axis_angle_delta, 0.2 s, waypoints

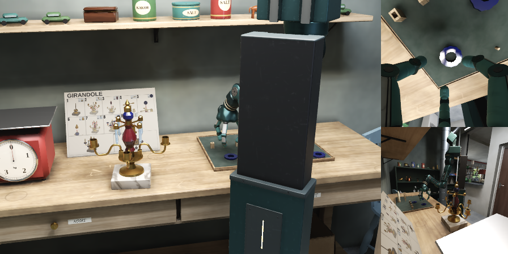R 296 367 97, 1 1 -100, -28 -96 -1, 71, tips 0 -44 153, 38 22 153, -38 22 153. Base. Camera -1200 -399 761, 79 51 -34, 53 -85 -1

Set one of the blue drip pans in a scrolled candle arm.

position: 0.4 -1.4 -3.1; rotation: -0.04 0.18 -0.98 1.5; gripper: 7.1; thumb: 0.0 0.0 0.0; index: -0.1 0.0 0.0; middle: 0.0 0.0 0.0
base: 0.0 0.0 0.0
